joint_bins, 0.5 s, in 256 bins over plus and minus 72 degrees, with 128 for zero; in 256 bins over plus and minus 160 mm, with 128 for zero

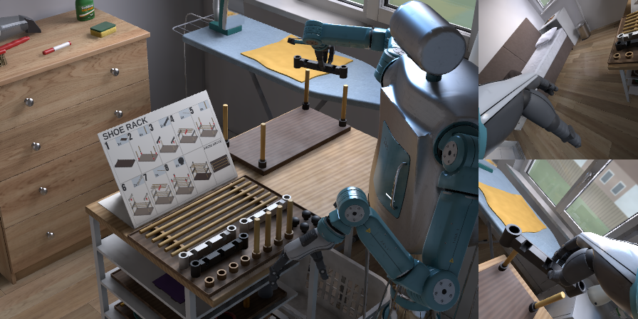R joints 112 120 -107 93 34 -101 101, 84 -779 245, -13 -15 -98, -64 -74 20, 15, tips 15 32 124, 24 61 125, 6 61 125. L joints 22 28 3 127 28 -106 15, 443 310 234, 0 0 -100, -100 0 0, 96, tips 15 12 123, 21 -106 124, 4 -106 125. Torso joints 390. Base. Camera 811 1602 1362, -15 -84 -52, -98 17 0

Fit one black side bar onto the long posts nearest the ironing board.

132 121 122 109 133 122 141 0 128 128 128 128 128 128 128 128 128 128 128 128 128 128 128 128 255 128 128 128 128 128 128 128 128 128 128 128 128 128
